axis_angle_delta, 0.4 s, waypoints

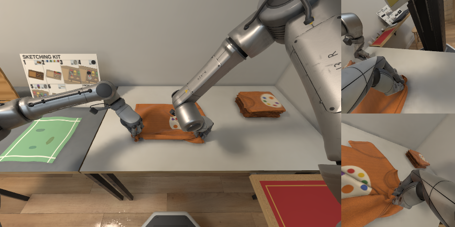R 500 -132 34, -1 0 -100, 64 -77 -1, 0, tips 17 42 135, 26 57 136, 6 57 135, -11 52 132. L 504 177 35, 0 0 -100, 49 87 0, 0, tips 17 -44 135, 26 -56 136, 6 -49 134, -11 -52 131. Base. Head 0 46. Camera 136 2 559, 69 0 -72, 0 -100 0

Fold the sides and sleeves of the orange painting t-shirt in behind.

right position: 0.0 0.0 0.0; gripper: 3.4; thumb: -0.3 -1.5 -0.2; index: -0.2 1.9 -0.2; middle: 0.0 1.7 0.0; ring: 0.0 2.0 -0.1
left position: 0.0 0.0 0.0; gripper: 3.3; thumb: -0.3 1.7 -0.1; index: -0.1 -2.0 0.0; middle: 0.0 -2.4 0.1; ring: 0.0 -2.0 0.0
base: 0.0 0.0 0.0
